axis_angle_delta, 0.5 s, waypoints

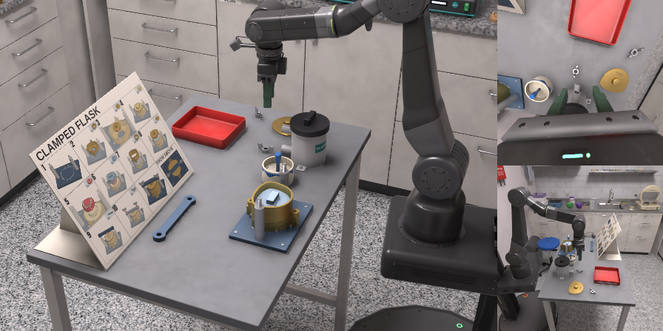R 516 -136 159, -1 1 -100, 11 -99 -1, 48. Camera 141 1516 1063, 21 -81 -55, -97 -25 -1

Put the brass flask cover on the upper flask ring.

position: -2.6 -11.5 -5.3; rotation: -0.01 -0.02 1.00 28.8; gripper: 4.8
